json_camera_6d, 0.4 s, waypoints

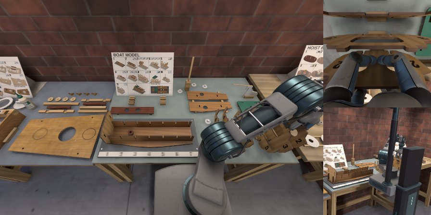R 674 96 684, 0 62 78, 71 -55 44, 8, tips 0 -14 156, 14 0 157, 0 13 157, -13 0 156. Base. Head 0 52. Camera 666, 0 -62 -78
{"arm": {"position": [0.674, 0.096, 0.684], "rotation": [-0.707, -0.553, 0.441, 0.707, -0.554, 0.439], "gripper": 0.008, "thumb": [0.000, -0.014, 0.156], "index": [0.014, 0.000, 0.157], "middle": [0.000, 0.013, 0.157], "ring": [-0.013, 0.000, 0.156]}, "base": [0.000, 0.000, 0.000], "head": [0.001, 0.899]}

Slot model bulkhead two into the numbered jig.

{"arm": {"position": [0.626, -0.007, 0.589], "rotation": [-0.708, -0.523, 0.475, 0.697, -0.628, 0.346], "gripper": 0.000, "thumb": [0.000, -0.003, 0.150], "index": [-0.006, 0.000, 0.145], "middle": [0.000, -0.008, 0.145], "ring": [0.005, 0.000, 0.145]}, "base": [0.000, 0.000, 0.000], "head": [0.001, 0.899]}
